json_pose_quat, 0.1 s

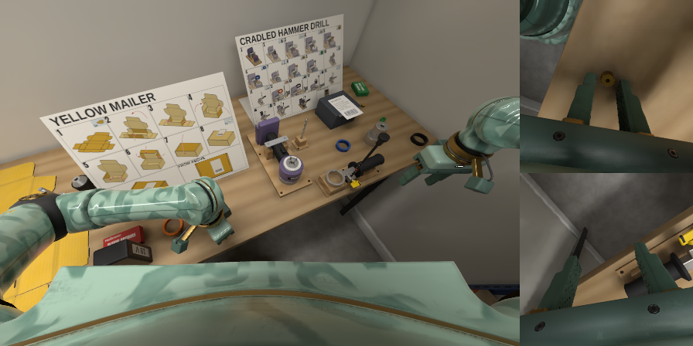R 347 -419 119, 0 1 -100, 0 100 1, 61. L 252 111 18, 0 0 -100, 77 63 0, 25. Base. Camera 115 -1 556, 51 -1 -86, -1 -100 0
{"right": {"position": [0.347, -0.419, 0.119], "rotation": [0.001, 0.000, 1.000, 0.003], "gripper": 0.061}, "left": {"position": [0.252, 0.111, 0.018], "rotation": [0.002, -0.429, -0.903, 0.002], "gripper": 0.025}, "base": [0.000, 0.000, 0.000]}

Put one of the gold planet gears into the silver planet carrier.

{"left": {"position": [0.252, 0.111, 0.011], "rotation": [0.001, -0.429, -0.903, 0.002]}}
